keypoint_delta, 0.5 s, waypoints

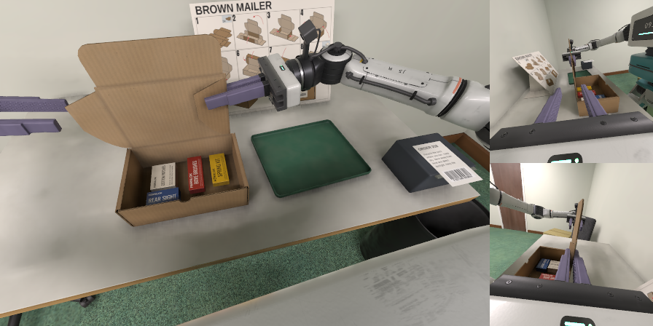R -69 251 361, -96 17 -22, -22 -1 97, 8. L -359 251 313, 96 17 22, 22 0 -98, 50. Base. Head -16 52. Camera 1233, 0 79 62, 100 0 0

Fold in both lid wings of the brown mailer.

R500503499498500510502500495 L533499528499503499499503499 B500500500
